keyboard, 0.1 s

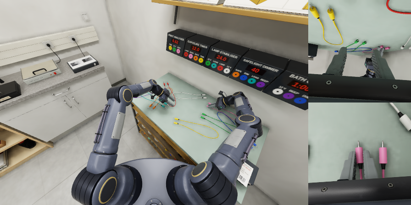R 494 722 560, -49 82 29, 51 0 86, 12. L 148 625 524, 76 62 -20, 26 0 97, 45. Base. Head 0 50. Camera 740, 0 77 64, 100 0 0

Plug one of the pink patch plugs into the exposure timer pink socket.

R> x12
